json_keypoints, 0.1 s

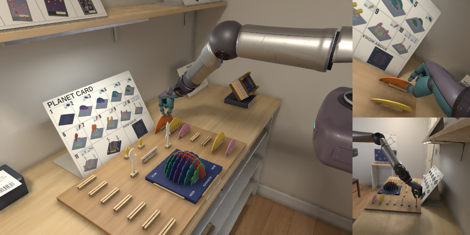R 756 -191 92, 10 0 -99, 99 -12 10, 2, tips 15 34 125, 16 58 126, 7 44 74, -10 40 66, -21 39 60. Base. Camera 151 656 632, 48 -74 -48, -84 -55 1
{"arm": {"points": [743.8, -190.6, 211.4, 745.0, -189.2, 90.9, 766.7, -191.9, 93.1], "thumb": [15.0, 34.1, 124.6], "index": [15.8, 58.4, 126.0], "middle": [6.6, 43.8, 74.0], "ring": [-10.1, 40.2, 65.9], "little": [-21.5, 39.3, 59.5]}, "base": [0.0, 0.0, 0.000]}

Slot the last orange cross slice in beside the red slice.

{"arm": {"points": [743.7, -191.3, 206.5, 745.8, -190.1, 86.1, 765.9, -192.5, 88.2], "thumb": [14.9, 39.1, 124.6], "index": [16.8, 51.4, 126.0], "middle": [6.5, 43.6, 73.3], "ring": [-10.1, 40.2, 65.7], "little": [-21.2, 39.3, 59.6]}, "base": [0.1, -0.1, 0.000]}
